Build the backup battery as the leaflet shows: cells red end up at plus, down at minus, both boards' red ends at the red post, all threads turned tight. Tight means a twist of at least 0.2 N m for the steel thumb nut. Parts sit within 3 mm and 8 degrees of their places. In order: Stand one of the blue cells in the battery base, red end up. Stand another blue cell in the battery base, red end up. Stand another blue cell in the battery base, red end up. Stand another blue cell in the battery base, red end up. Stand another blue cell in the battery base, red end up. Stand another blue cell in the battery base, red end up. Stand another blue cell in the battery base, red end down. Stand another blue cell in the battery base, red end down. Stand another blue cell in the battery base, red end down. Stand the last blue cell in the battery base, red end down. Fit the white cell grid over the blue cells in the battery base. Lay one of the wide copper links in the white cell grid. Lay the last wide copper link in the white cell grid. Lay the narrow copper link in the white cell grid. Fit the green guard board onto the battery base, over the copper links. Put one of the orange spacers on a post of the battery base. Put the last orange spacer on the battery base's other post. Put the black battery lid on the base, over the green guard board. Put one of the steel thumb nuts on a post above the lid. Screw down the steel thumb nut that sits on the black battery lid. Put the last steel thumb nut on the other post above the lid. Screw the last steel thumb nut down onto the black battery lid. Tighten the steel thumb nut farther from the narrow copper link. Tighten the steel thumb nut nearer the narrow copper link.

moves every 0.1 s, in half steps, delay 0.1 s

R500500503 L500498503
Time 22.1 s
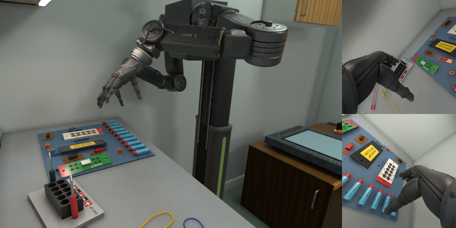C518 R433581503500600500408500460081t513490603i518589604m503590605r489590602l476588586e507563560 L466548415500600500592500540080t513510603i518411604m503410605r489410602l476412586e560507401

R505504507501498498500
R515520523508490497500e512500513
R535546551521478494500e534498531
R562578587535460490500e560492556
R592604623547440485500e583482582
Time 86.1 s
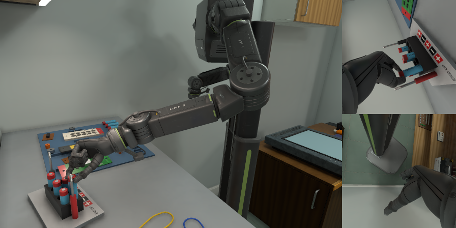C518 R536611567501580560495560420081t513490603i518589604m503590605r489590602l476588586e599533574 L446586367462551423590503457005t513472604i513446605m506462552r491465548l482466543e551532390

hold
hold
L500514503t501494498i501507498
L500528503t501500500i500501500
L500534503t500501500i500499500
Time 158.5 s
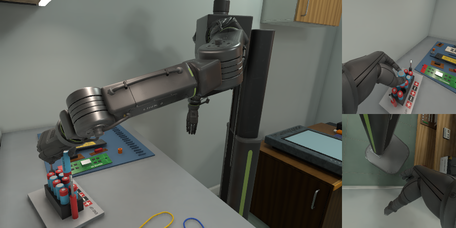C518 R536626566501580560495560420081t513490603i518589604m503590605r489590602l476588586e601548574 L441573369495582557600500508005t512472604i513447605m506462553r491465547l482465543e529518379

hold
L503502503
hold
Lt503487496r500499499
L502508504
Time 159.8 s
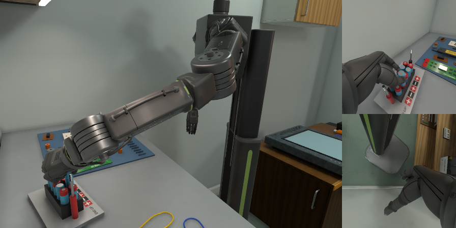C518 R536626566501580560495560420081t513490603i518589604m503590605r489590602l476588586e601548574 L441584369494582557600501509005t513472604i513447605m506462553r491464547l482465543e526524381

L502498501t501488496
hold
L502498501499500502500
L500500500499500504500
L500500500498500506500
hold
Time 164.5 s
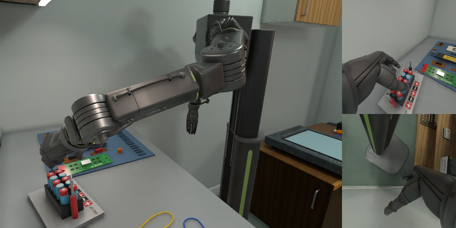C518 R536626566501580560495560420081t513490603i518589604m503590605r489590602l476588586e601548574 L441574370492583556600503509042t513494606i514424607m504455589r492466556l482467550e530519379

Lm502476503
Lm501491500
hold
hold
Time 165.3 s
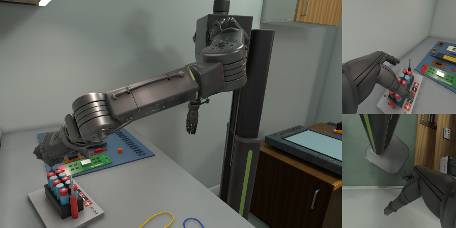C518 R536626566501580560495560420081t513490603i518589604m503590605r489590602l476588586e601548574 L440574372492583555599503510080t513508604i520414605m506411606r492467556l482468550e531519378

L452500636480484496500t500499500i500499500e489478498
L449502643479484497500t500495501i500501500m500502500r500500499
L447506645479484497500t500489502i500504501m500505500r500500497l500500498
L447510645479484497500t500488502i500506501l501500498
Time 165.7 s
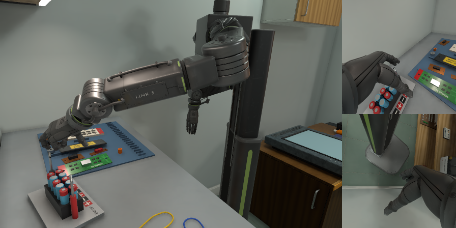C518 R537626566501580560495560420081t513490603i518589604m503590605r489590602l476588586e601549574 L432575391491589544598502517078t513504605i520414605m506413606r492466555l482467549e531516378

L447514642480484496500t500506499i500499500m500500499r500500501l500500501
L446518640480482496500t500510498m500498500r500500502
L445522638480482496500t500512498i500496499
L445526638480482496500r500500501
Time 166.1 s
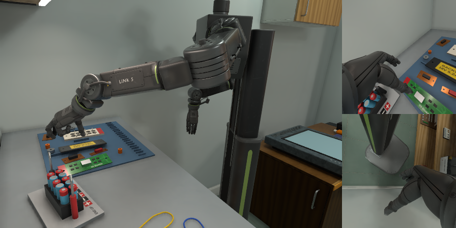C518 R536626566501580560495560420081t513490603i518589604m503590605r489590602l476588586e601548574 L424578414490594533597501525073t513501606i520416606m506415605r492467554l482467549e520519382

L445528638478482495500
L447530639478482495500e394548596
L447530639480482493500e394540609
L447532639480482493500e396534624
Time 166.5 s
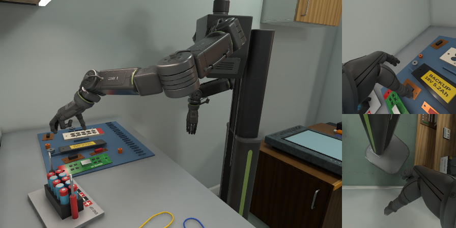C518 R536626566501580560495560420081t513490603i518589604m503590605r489590602l476588586e601548574 L415583435491597522594501534079t513507604i520415605m506414606r492467555l482467550e504528394

L448534637479482490500e402530640
L450534639479482490500e410524655
L452538636479484490500e421518666
L455540627481484492500
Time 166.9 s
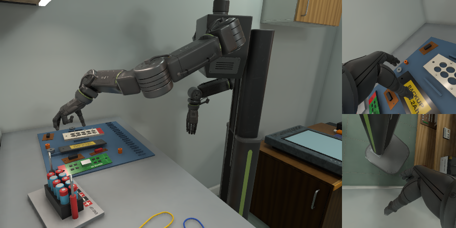C518 R536626566501580560495560420081t513490603i518589604m503590605r489590602l476588586e601548574 L407588454494599512591501542080t513507604i520415605m506414606r492467555l482467550e488533415

L465548602485488493500
L476550571490490494500
L487538539
hold
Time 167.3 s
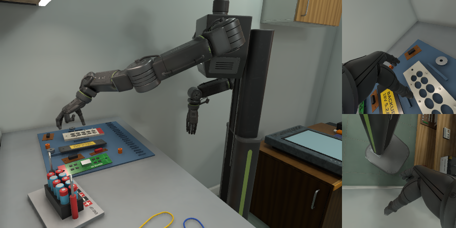C518 R536626567501580560495560420081t513490603i518589604m503590605r489590602l476588586e601548574 L399596474499600501587500550080t513507604i520415605m506414606r492467555l482467550e479535440

hold
hold
hold
hold
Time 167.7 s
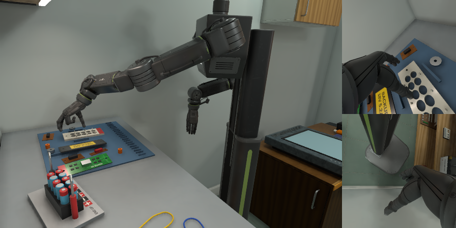C518 R536626566501580560495560420081t513490603i518589604m503590605r489590602l476588586e601548574 L398598477500600500586500551080t513507604i520415605m506414606r492467555l482467550e479536445

L503500500
hold
L505502497
hold
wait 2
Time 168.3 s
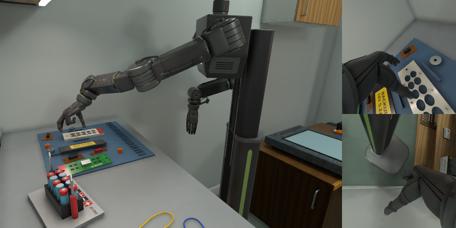C518 R536626566501580560495560420081t513490603i518589604m503590605r489590602l476588586e601548574 L398599476500600500586500551080t513507604i520415605m506414606r492467555l482467550e479536445

L501498498
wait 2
L500516497
L498534493
L500546494
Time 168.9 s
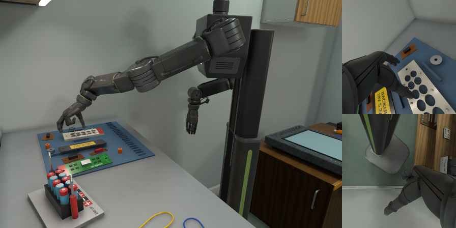C518 R536626566501580560495560420081t513490603i518589604m503590605r489590602l476588586e601548574 L398600476500600500586500551080t513507604i520415605m506414606r492467555l482467550e479536445

L498546496
L501532498
hold
hold
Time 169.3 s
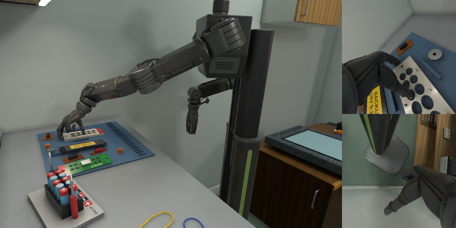C518 R536626566501580560495560420081t513490603i518589604m503590605r489590602l476588586e601548574 L398607475500600500586500551080t513507604i520415605m506414606r492467555l482467550e480538449

hold
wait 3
L500498500
hold
hold
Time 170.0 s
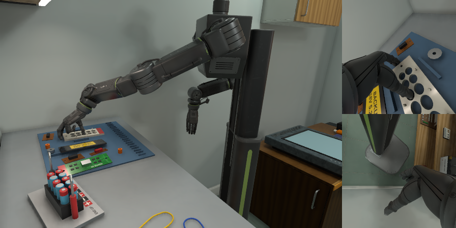C518 R536626566501580560495560420081t513490603i518589604m503590605r489590602l476588586e601548574 L398607475500600500586500551080t513507604i520415605m506414606r492467555l482467550e480539450

hold
Lt500496500i500503500m500502500
L501500498t500494500i500505500m500504500
Li500505500
Lt500495500i500504500m500504500
Lt499500500i501500500m500504500
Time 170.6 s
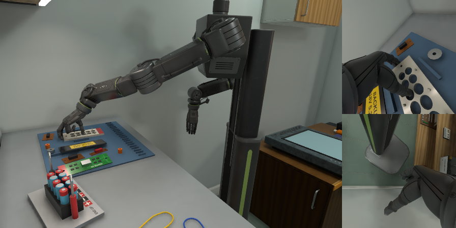C518 R536626566501580560495560420081t513490603i518589604m503590605r489590602l476588586e601548574 L398608475500600500586500551071t513502604i520419605m505417605r492467555l482467550e480539450

Lm500505500
Lm500505500
Lt500494501i500502500m500501500
Lt501486501i499506501m500503500r500499498l501500499
L503496500t501479501i499509501m500507500r500500497l501500498
L503476500t501479500i499510501m500509500
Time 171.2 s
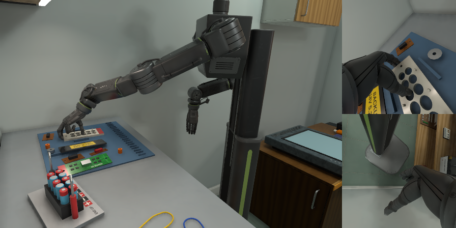C518 R536626566501580560495560420081t513490603i518589604m503590605r489590602l476588586e601548574 L398608475500600500586500551069t512501605i520420605m505420605r492466555l482467550e480539450

L503450500m500510500r500500498l501500498
L503422500500508500500r500500498l500500498
L503406497500518500500r500500498e488462434
L503400497500530500500r500500498l500500498
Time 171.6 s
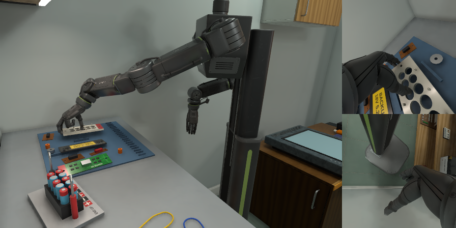C518 R536626566501580560495560420081t513490603i518589604m503590605r489590602l476588586e601548574 L398600476499600500587500549067t513499605i520420605m506420605r492466552l482467547e479537446

L503402497500540500500
L503406500500544500500r500500498l500499498
L503406500500546500500
L503408500500546500500
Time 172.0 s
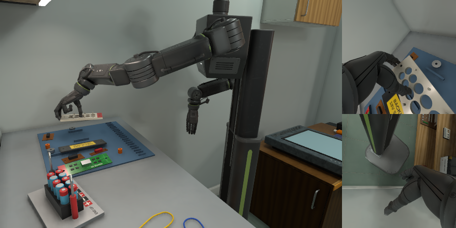C518 R536626566501580560495560420081t513490603i518589604m503590605r489590602l476588586e601548574 L398585475499600500595501530067t513499605i520420605m506420605r492467550l482466545e478531435

L501410498501544498500r500499499l500499498
L501424498501538498500
L501438498501530498500
L502462501500520500500
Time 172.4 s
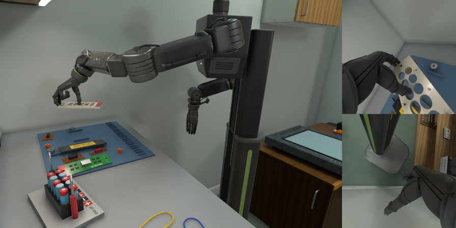C518 R536626566501580560495560420081t513490603i518589604m503590605r489590602l476588586e601548574 L398571475499600500600501508067t513499605i520420605m506420605r492466548l482465543e478525427

L502478501r500499499
Le500492497
hold
hold
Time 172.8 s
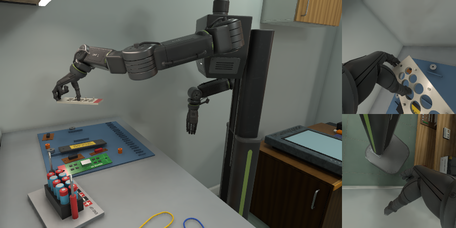C518 R536626566501580560495560420081t513490603i518589604m503590605r489590602l476588586e601548574 L398568475499600500600501501067t513499605i520420605m506420605r492465548l482465543e478523425

hold
B504499500
B515495500
B529489501
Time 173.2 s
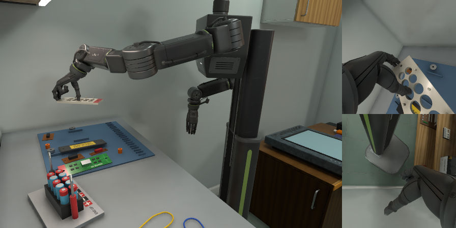C518 R536626566501580560495560420081t513490603i518589604m503590605r489590602l476588586e600548574 L398568475499600500600501501067t513499605i520420605m506420605r492465547l482465543e478522425

B540485501
L488508505 B543484501
Lt500482500r499499499 B539485500
B526490500
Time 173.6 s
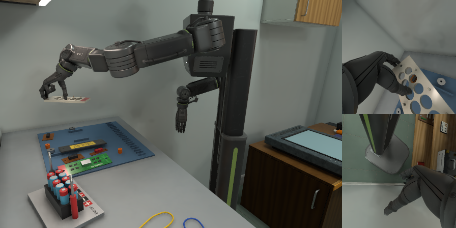C518 R518626572501580560495560420081t513490603i518589604m503590605r489590602l476588586e585549578 L380568480500600500600500501067t513499605i520420605m506420605r492465547l482465543e464522429

hold
hold
hold
hold
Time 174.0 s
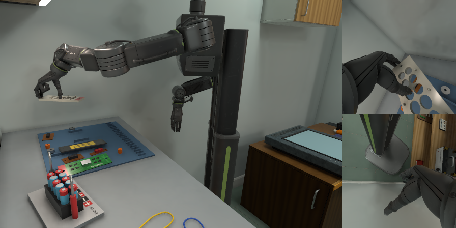C518 R514626573501580560495560420081t513490603i518589604m503590605r489590602l476588586e579548580 L376568482499600500600501501067t513500605i520420605m506420605r491464547l482465543e457522430

hold
hold
hold
hold
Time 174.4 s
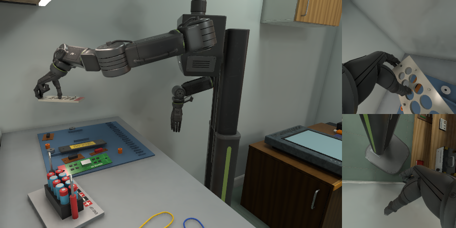C518 R514626573501580560495560420081t513490603i518589604m503590605r489590602l476588586e579548580 L376568482500600500600500501067t513500605i520420605m506420605r491464547l482465543e457522431

hold
hold
hold
L510500479500504500500
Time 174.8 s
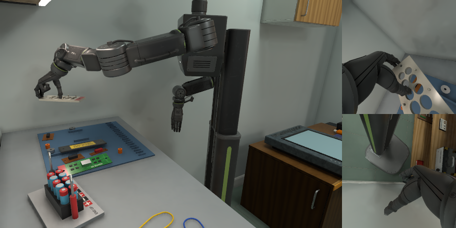C518 R515626573501580560495560420081t513490603i518589604m503590605r489590602l476588586e579548580 L376568481499600500600501501067t513500605i520420605m506420605r491464547l482465543e457522431

L523498454500510500500
L541498419500518500500
L553498392500524500500
L558500376501528498500
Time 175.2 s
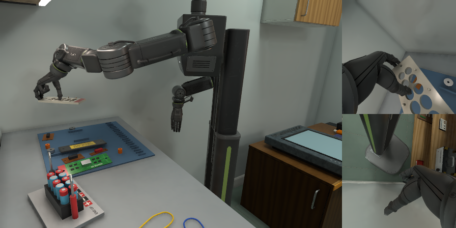C518 R515626573501580560495560420081t513490603i518589604m503590605r489590602l476588586e579548580 L380568474499600500600501495067t513500605i520420605m506420605r491464547l482465543e460523425

L561500370501528498500e581488387
L562502372501528498500e584482396
L562502372501528498500
L562504372500530497500
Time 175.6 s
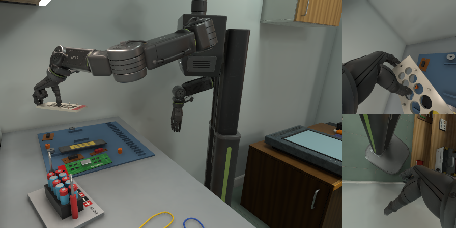C518 R515626573501580560495560420081t513490603i518589604m503590605r489590602l476588586e579548580 L389568454499600500598501480067t512500605i520420605m506420605r491464547l482465543e472522407

L562504372500530497500
L561506370498530499500
L561506370500528500500
L561508370500528500500
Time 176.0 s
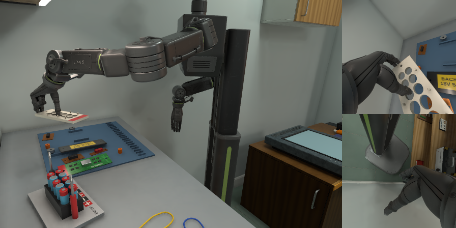C518 R515626573501580560495560420081t513490603i518589604m503590605r489590602l476588586e579549580 L399569433500600500593500464067t512500605i520420605m506420605r491464547l482465543e486519395

L562508372501528498500
L561508373501528498500
L561508373500528500500
L561508373500528500500
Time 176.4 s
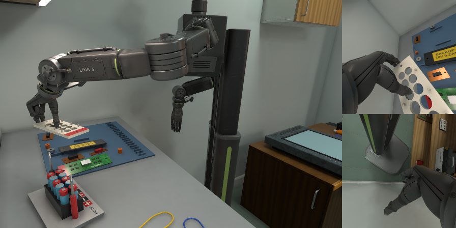C518 R515626573501580560495560420081t513490603i518589604m503590605r489590602l476588586e579549580 L408571415500600501588500452067t512500605i520420605m506420605r491464547l482465543e499516388

L561510373498530499500
L560510375498530499500
L557510381498528499500e512492495
L549512397500524500500
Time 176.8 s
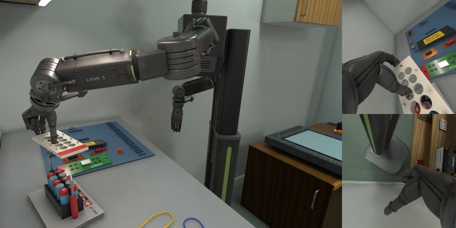C518 R515626573501580560495560420081t513490603i518589604m503590605r489590602l476588586e579549580 L419573391500600501577500437067t512500605i520420605m506420605r491464547l482465543e506515385

L539514420500518500500
L526512451498512499500
hold
hold
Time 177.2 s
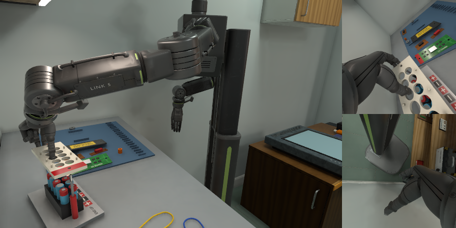C518 R515626573501580560495560420081t513490603i518589604m503590605r489590602l476588586e579548580 L425575379500600501571500429067t512500605i520420605m506420605r491464547l482465543e506515385

hold
L502498501
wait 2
L503498500503498497500
L503500500504498495500i500511501m499510500
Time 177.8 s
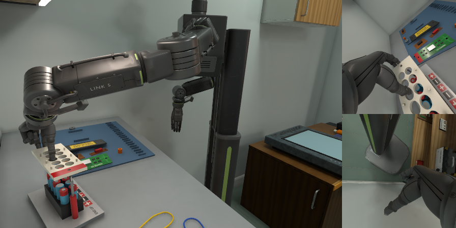C518 R515626573501580560495560420081t513490603i518589604m503590605r489590602l476588586e579548580 L425576378501600500570499429067t512500605i520420605m506420605r491464547l482465543e506515385

hold
L502502501
L502504501
L502506501
